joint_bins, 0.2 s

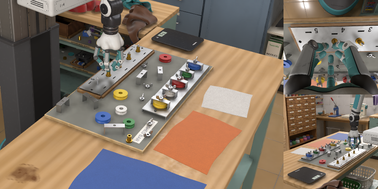R joints 9 28 133 0 18 -52, 423 -57 82, 0 0 -100, 74 68 0, 28, tips 0 -22 146, 21 -7 146, 13 18 147, -13 18 147, -21 -6 146. Torso joints 806. Camera 1429 -1388 997, -45 72 -53, 82 57 7

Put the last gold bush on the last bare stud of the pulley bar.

139 135 106 128 142 126 48 128 128 128 128 128 128 128 128 128 128 128 128 128 128 128 128
